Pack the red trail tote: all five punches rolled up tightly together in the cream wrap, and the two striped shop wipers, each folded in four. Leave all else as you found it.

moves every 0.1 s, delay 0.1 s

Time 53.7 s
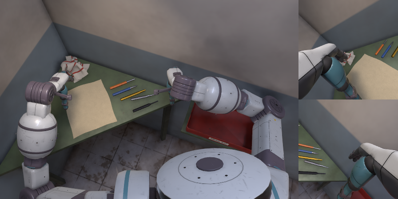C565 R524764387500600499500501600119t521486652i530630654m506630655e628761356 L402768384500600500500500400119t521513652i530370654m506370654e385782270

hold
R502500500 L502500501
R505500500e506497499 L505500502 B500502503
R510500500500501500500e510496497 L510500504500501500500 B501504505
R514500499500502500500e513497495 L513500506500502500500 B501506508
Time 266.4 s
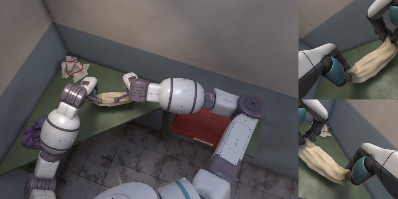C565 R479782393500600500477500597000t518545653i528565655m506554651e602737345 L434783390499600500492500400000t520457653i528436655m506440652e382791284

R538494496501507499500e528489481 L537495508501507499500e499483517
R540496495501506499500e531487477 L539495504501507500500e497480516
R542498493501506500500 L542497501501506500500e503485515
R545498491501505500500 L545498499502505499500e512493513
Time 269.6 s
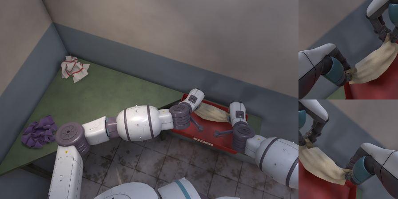C565 R597787365512595529520470593000t518545652i528564655m506554651e650686245 L555788382511595529451531418000t520456653i528436655m506441652e422752322

L500498500500501500500
hold
hold
hold
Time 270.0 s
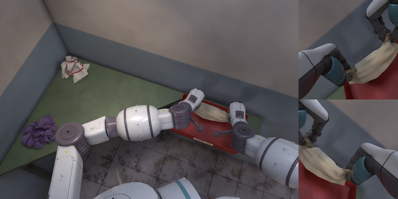C565 R597787365512595528520470593000t518545652i528564655m506554651e650686245 L555788382511595529451531419000t520456653i528436655m506441652e422752322

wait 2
R500500500 L499500499
R501502500 L500502499
R501506499501500500500 L500506499501500499500
R501509499 L500509499
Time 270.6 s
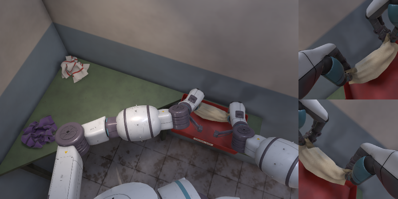C565 R597788365512595529520470593000t518545652i528564655m506554651e650687246 L555788382511595529451531419000t520456653i528436655m506441652e422753321

R501511499502500500500 L500512499
R501513500502500499500 L501512500502500500500
R501514499502500499500 L501514500502500499500e500508497
R500514499 L500514500502500499500e499508496
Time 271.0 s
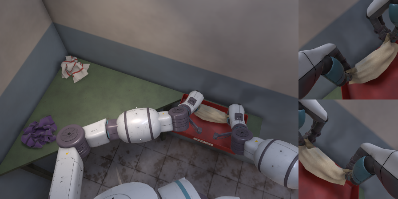C565 R598792365512594531520467592000t518545652i528564655m506554651e651690247 L556793382512595530451532419000t520456653i528436655m506441652e422756320

R500513499502500500500 L499513500502500499500e499508496
R500512499 L500511498e499509496
R500510498501500499500 L499510498501500499500e499508497
R500508497501500499500 L499508498501500499500
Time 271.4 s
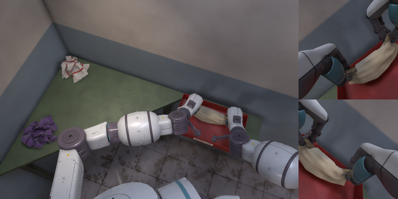C565 R598799365513594533520465592000t518545652i528564655m506554651e651693250 L556799382513594533451535420000t520456653i528436655m506441652e422760319

R499507497 L498507497e499511495
R499506496501500500500 L498506496501500500500e499516492
R499506496 L498505496e500518491
R499505496 L499504497501500500500e499516491
